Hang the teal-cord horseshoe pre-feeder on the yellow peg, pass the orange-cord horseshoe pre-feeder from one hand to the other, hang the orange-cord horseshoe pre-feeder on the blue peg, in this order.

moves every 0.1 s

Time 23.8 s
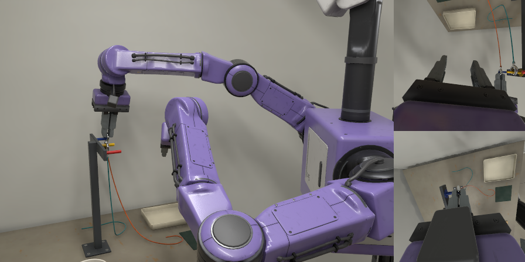C513 R435567519480596521590509542007e530525515 L488572494487560579401491490058e513575376

R488502494
R494503497500500501510
hold
hold
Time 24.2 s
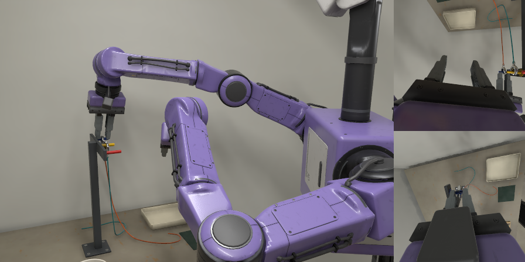C513 R433568517480596521590510542017e526532516 L488572494487560579401491490058e513575376

hold
R501499500
R502493498
R504485497
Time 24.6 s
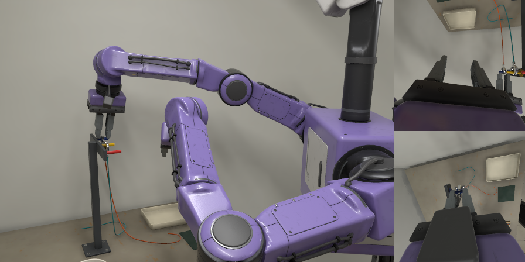C513 R433566517480596521590510542017e526531516 L488572494487560579401491490058e513575376

R511478498
R519475503
R532475510
R543478516500500500540
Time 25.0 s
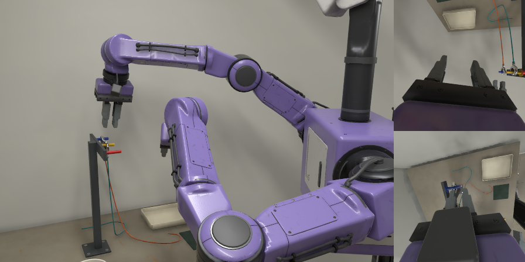C513 R440558519479595521590510542020e532521515 L488572494487560579401491490058e513575376

R543483518500500500540
R536488516500500499525
R521493509
R509498504
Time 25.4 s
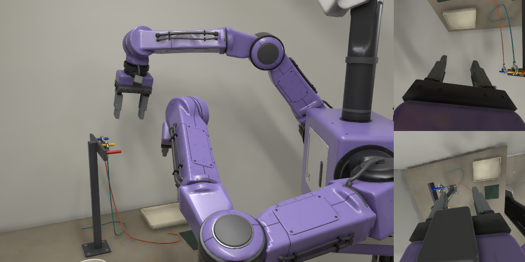C513 R451554524479595521590510542060e546507515 L488572494487560579401491490058e513575376

hold
hold
hold
hold
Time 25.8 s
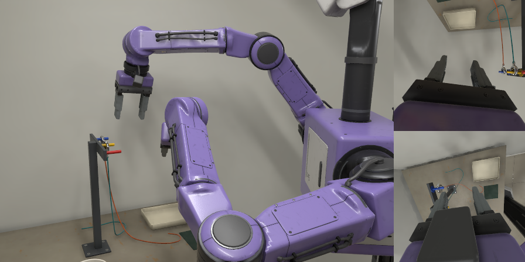C513 R451554524480596521590509542060e546506515 L488572494487560579401491490058e513575376

hold
hold
hold
hold
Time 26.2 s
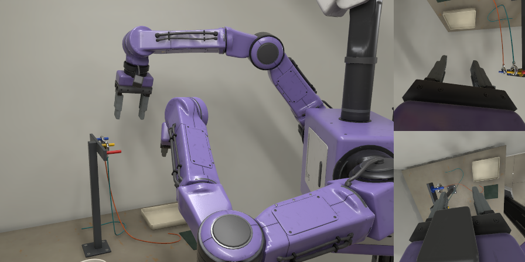C513 R451554524480596521590509542060e546506515 L488572494487560579401491490058e513575376

hold
hold
hold
hold
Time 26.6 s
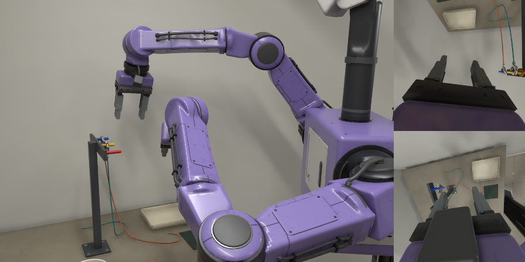C513 R451554524480596521590509542060e546506515 L488572494487560579401491490058e513575376

done
